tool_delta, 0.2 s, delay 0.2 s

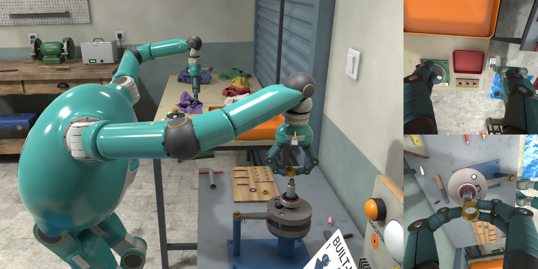R 219 461 827, -2 100 2, -98 -3 18, 21, tips 0 -21 129, 12 17 131, -12 17 131. L -38 473 1639, 1 100 0, 1 0 -100, 126, tips 0 75 145, 12 -74 147, -12 -74 147. Base. Camera 726, -1 38 92, 100 2 0

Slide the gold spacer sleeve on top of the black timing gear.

R506493519497500499485t500504499i500495497m500494497 L500500500 B500500500
